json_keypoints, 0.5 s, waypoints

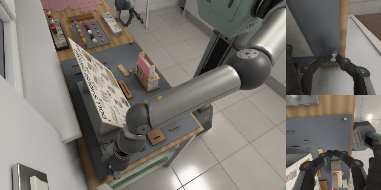R 460 -260 1004, -1 1 -100, -100 -1 1, 0, tips 0 -9 144, 23 90 139, 0 6 146, -23 91 138. L 781 330 839, 33 -6 -94, 17 99 0, 9, tips 0 14 145, 23 -93 137, 0 -12 146, -23 -91 138. Base. Camera 761 483 1471, -30 -50 -81, -89 46 5
{"right": {"points": [461.5, -261.2, 1123.9, 470.2, -260.0, 1003.8, 450.2, -260.2, 1004.1], "thumb": [0.0, -8.7, 144.3], "index": [23.0, 89.9, 138.5], "middle": [0.0, 5.9, 145.9], "ring": [-23.0, 90.8, 138.3]}, "left": {"points": [740.7, 336.6, 951.6, 783.2, 343.9, 838.7, 778.4, 315.7, 838.7], "thumb": [0.0, 14.2, 144.7], "index": [23.0, -93.1, 136.5], "middle": [0.0, -12.2, 146.2], "ring": [-23.0, -90.6, 138.4]}, "base": [0.0, 0.0, 0.000]}

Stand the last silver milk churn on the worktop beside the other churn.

{"right": {"points": [461.6, -261.2, 1123.9, 470.3, -260.0, 1003.8, 450.3, -260.2, 1004.1], "thumb": [0.0, -6.2, 142.9], "index": [23.0, 89.4, 138.6], "middle": [0.0, 2.6, 144.4], "ring": [-23.0, 90.7, 138.4]}, "left": {"points": [733.2, 353.8, 985.2, 775.0, 356.9, 872.3, 771.7, 337.2, 872.2], "thumb": [0.0, 9.3, 143.1], "index": [23.0, -82.4, 142.1], "middle": [0.0, -3.4, 143.2], "ring": [-23.0, -80.0, 144.3]}, "base": [0.1, -0.1, 0.000]}
